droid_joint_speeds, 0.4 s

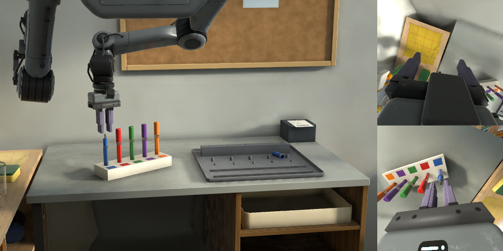R joints 50 -8 -90 75 -83 -40 145, 296 120 164, 1 1 -100, -43 90 0, 20. L joints -2 8 9 122 4 -96 -2, 466 368 326, 40 19 -90, 17 -98 -13, 94. Torso joints 696. Base. Camera -1459 81 579, 96 -13 -23, -14 -99 0

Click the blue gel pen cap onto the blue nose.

[0.76, 0.49, -0.53, 0.93, 0.25, 0.68, -0.18, 0.73, 0.00, 0.00, 0.00, 0.00, 0.00, -0.01, 0.00, 0.00, -0.003, 0.000, 0.000, 0.000]
